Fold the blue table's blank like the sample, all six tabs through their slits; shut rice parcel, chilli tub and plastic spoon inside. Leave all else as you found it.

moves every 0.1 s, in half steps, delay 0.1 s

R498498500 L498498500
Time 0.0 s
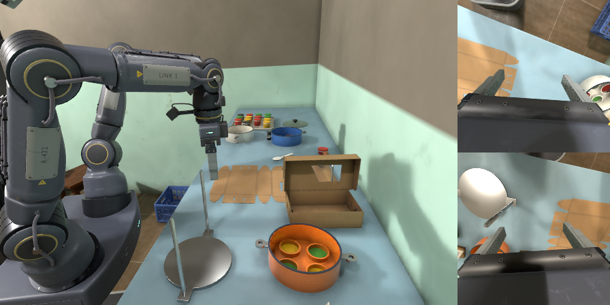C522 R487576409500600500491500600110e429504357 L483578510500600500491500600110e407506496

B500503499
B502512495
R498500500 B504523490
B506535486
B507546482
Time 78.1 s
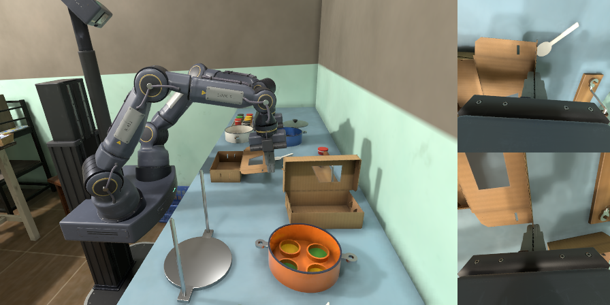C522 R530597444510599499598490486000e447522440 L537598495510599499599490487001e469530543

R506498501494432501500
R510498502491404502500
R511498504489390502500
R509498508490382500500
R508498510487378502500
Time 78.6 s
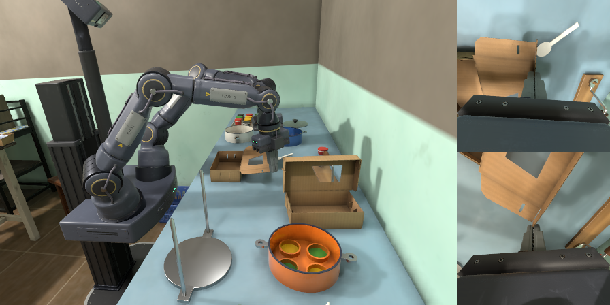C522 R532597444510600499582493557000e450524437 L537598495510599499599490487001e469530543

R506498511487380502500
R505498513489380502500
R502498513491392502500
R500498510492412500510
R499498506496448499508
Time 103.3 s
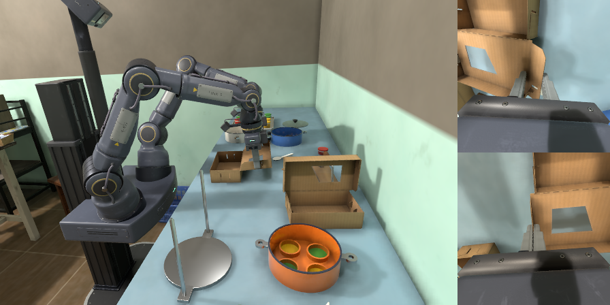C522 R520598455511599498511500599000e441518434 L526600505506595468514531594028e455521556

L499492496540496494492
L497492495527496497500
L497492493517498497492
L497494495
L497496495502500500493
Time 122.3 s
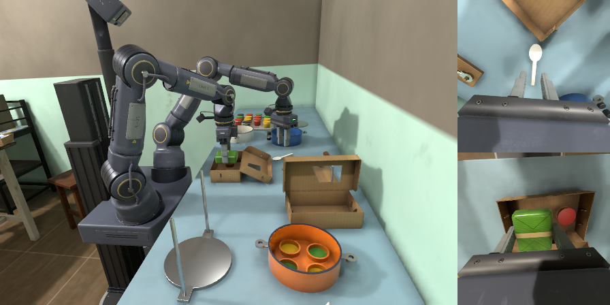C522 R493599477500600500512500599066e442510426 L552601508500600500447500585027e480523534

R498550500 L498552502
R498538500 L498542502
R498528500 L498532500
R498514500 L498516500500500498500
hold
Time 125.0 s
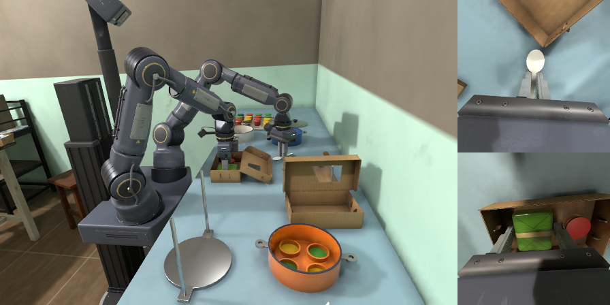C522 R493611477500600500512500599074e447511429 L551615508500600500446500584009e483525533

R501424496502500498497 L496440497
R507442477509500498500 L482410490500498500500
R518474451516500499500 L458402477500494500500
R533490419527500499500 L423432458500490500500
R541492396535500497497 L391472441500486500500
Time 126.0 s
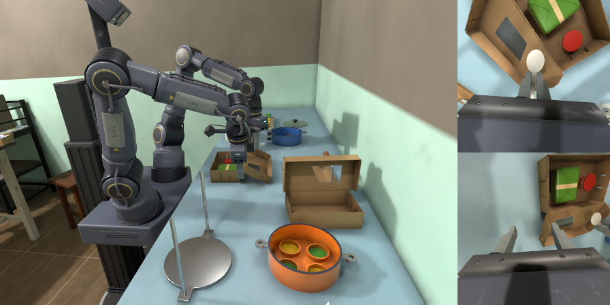C522 R507595444504593538511462592065e434511406 L517596490501600500433500575009e458510535

R523494446519500496497 L402500450500486502500
R512496470 L420500459500488500500
R502498488502500498497 L439500469500492500500
L466498485
R498500502500500500497 L487498495500498502500
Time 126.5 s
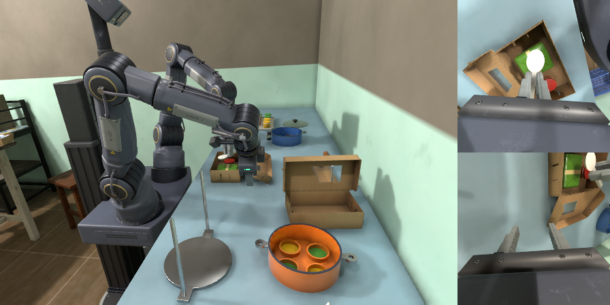C522 R512594432506586550510449586056e436513402 L494596478501600501426500567009e450507535

hold
R500498502500500500497
hold
R498498502500500500497
R497500504
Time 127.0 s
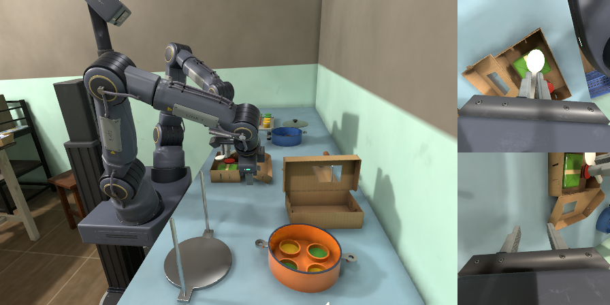C522 R512594432506586550510449586050e436513402 L493596477500600501425499566009e449507535

R497500505500500500497 L500500502
hold
R498498502498500500497
hold
R498498502500500500497
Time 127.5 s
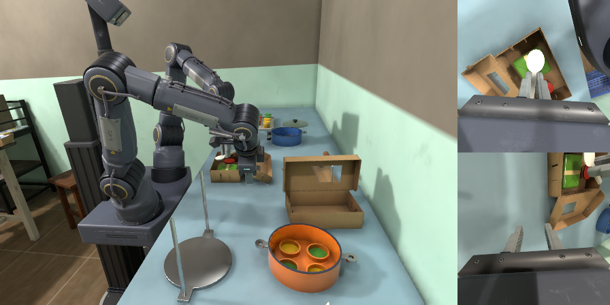C522 R512594433506586550510450586041e436513402 L493596477500600501425499566009e450507535

R500498502
R500498500500500500497
hold
R498498502500500500497
hold
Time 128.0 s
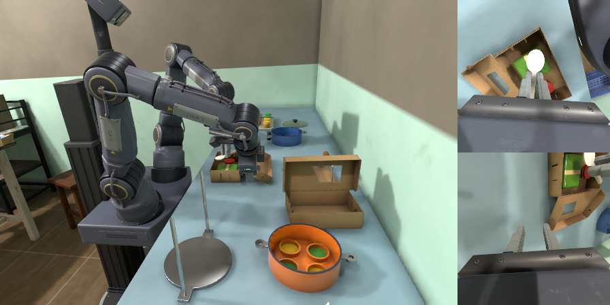C522 R512594433506586550510450586035e436513402 L493596477500600501425499566009e450507535

R498498502500500500497
hold
R498500500500500500497
hold
R500498502500500500497
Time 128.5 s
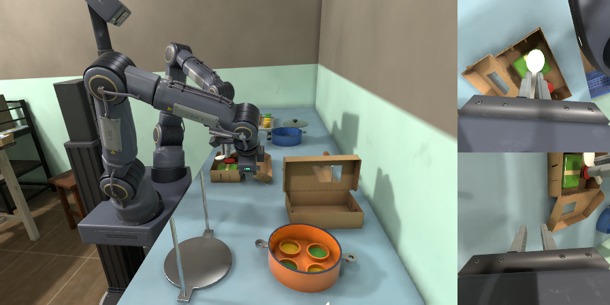C522 R512594433506586550510450586026e436513402 L493596477500600501425499566009e450507535

R500498502
R498498502500500500497
hold
R498498502500500500497 L498502502
L498512502498500500500
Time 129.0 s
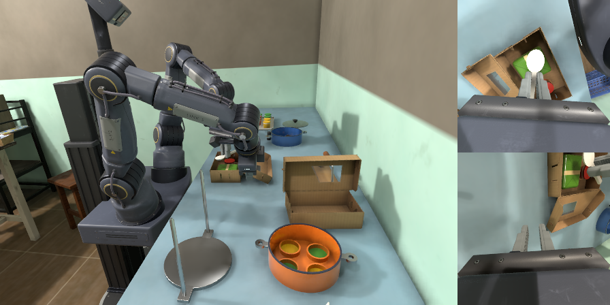C522 R512594433506586550510450586020e436513402 L493596477500600501425499566009e450507535

R500498502500500500497 L498526502
L498540502
R498500500500500500497 L498544500
L498536500
R498498502500500500497 L498522502498500500509
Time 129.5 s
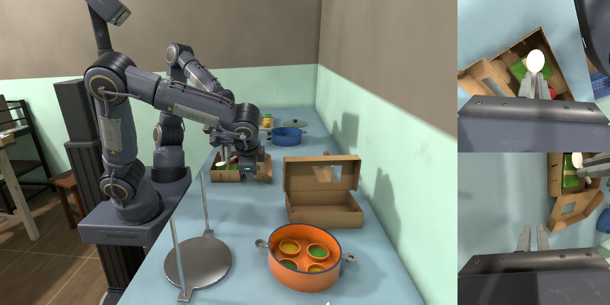C522 R512594433505586550510450586011e436513402 L493604477500600500425500566009e452508533

L498510502
R500498502498500500497
hold
hold
hold
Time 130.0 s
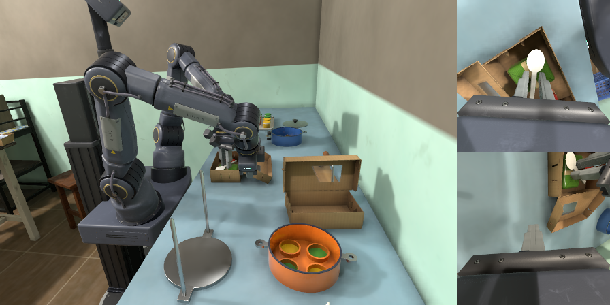C522 R512594433505587550510450586000e436513402 L492607477500600499425500566018e452508532

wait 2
R498506510 L500464502
R500514522 L499434506500502498503
R503524537 L500438529498512498500
R505530546 L502466560496524499510
R505534548 L507478597492538498500
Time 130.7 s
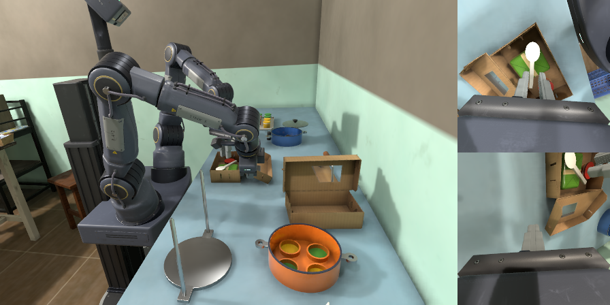C522 R513598438505587550510450586000e438514403 L493597481501600498429502570019e449507537

R504534550 L509474626489550496510
R502534549500498500500 L509472638489554496500
R503534546 L509472638489556496507
R503534535 L509472637489556494500
R503534527 L509472638489556494505
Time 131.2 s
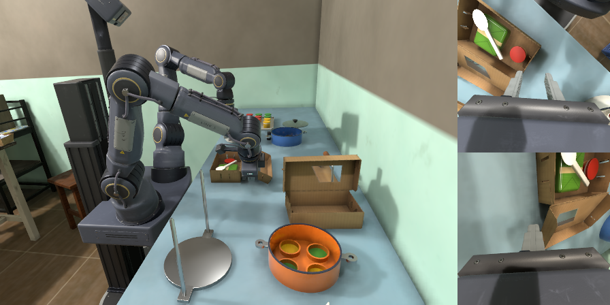C522 R514607450505587550510450586000e445515405 L496590513501599487467512594042e433509560

R500530518 L507474626491552496500
R499522514 L507478606493544496503
R502502511502500498500 L505482585495536497500
R504482509504500499500 L505486568496526497500
R505470503506500499500 L502492539498516500500
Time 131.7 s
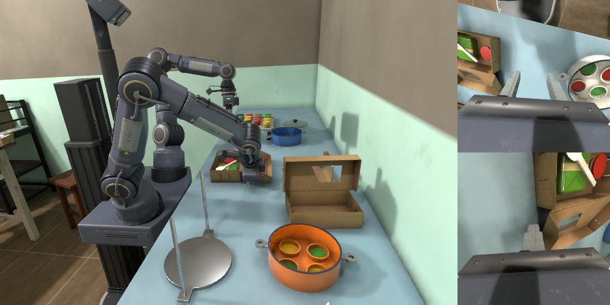C522 R515612455505586550510449586000e450517406 L497584542498598479506521598050e422512565

R502464502509500498500
R500464500513500498500 L498498500
R496466501515500499500
R491468502515500499500
R485468505515500499500
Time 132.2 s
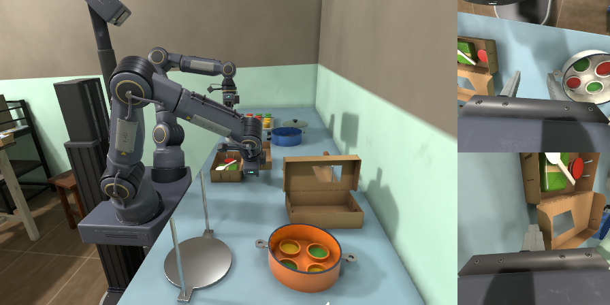C522 R515604455506581559509441580000e447516404 L498584545497598479511522597050e423511565

R479474504513500498500
R475478503511500498500
R471482502
R469488504
R471494502496500501500
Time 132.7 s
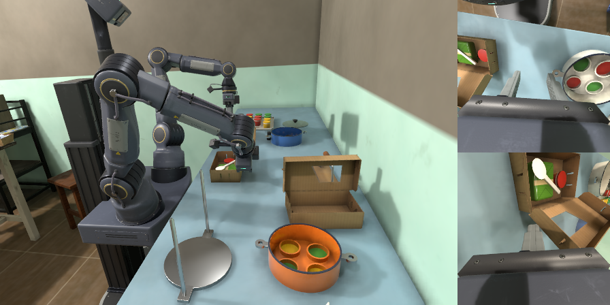C522 R510598456507576565508435575000e440515402 L498584545497598479511521597050e423511565

R473498501492500500500
R475504501487500502500
R475502501481500502500
R474482509473500503500
R470464518467500503500
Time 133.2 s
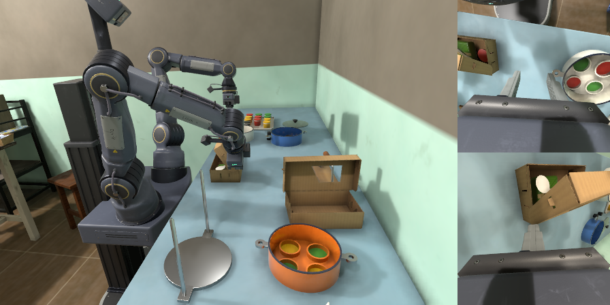C522 R503598457506583556509444582000e434512403 L498584545497598479511521597050e423511565

R460470527460500504500
R450494527458500506500
R442516523454500505500
R441526521454500505500
R452532515458500506500
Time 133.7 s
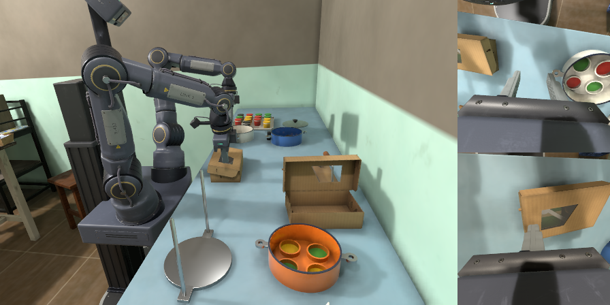C522 R491595463502598522511478597000e429509409 L498584545497598479511521597050e423511565

R464534509464500505500
R479526504479500502500
R487514502490500500500
R496504499
R498496498
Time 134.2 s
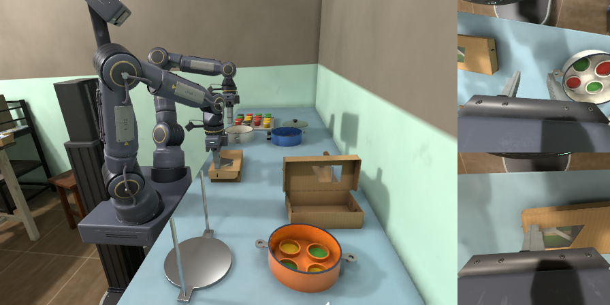C522 R485602465500600500511500599000e434509416 L498584545497598479511521597050e423511565

R498474498
R497450493502500500519
R495424473503500496500
R495414446506500491538
R491424431508500489500
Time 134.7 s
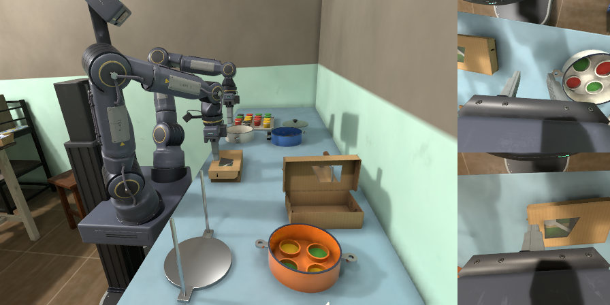C522 R485590461502600501511499599000e429508413 L498584545497598479511522597050e423511565

R492442429508500491540
R494458440506500493535
R497468456506500493500
R497482475
hold
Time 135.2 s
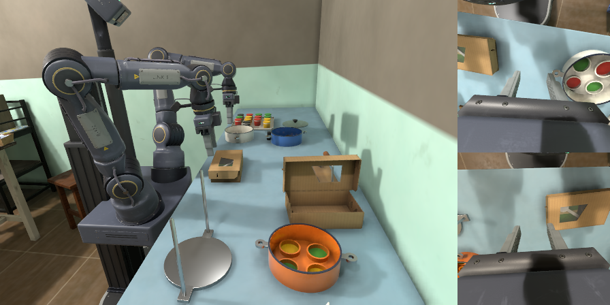C522 R483578446509599508510491599050e411510404 L498584545497598479511521597050e423511565

hold
hold
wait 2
R500500498
L498500498
hold
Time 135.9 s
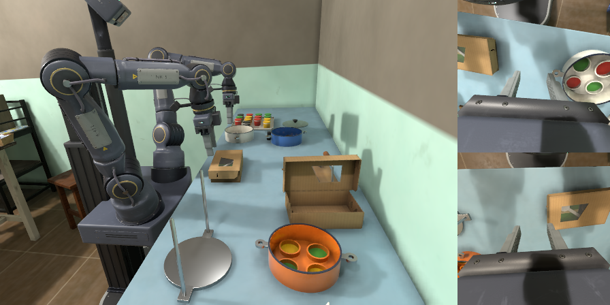C522 R484577446509599508510491599050e410510403 L498584545497598479511521597050e423511565

hold
hold
hold
hold
hold
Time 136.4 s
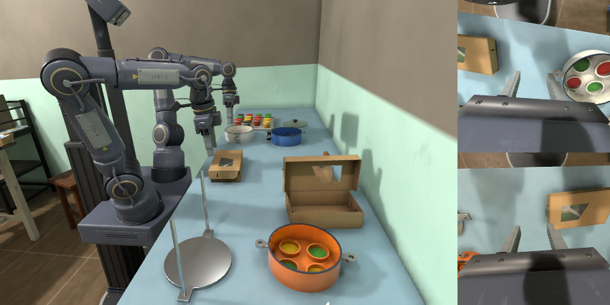C522 R484578446509599508511491599050e410510404 L498584545497598479511521597050e423511565

hold
hold
hold
hold
hold
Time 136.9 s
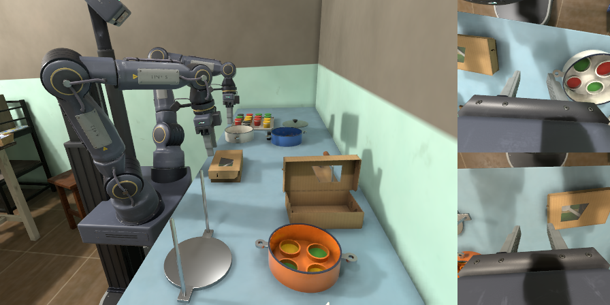C522 R484578446509599508511491599050e410510404 L498584545497598479511521597050e423511565

done
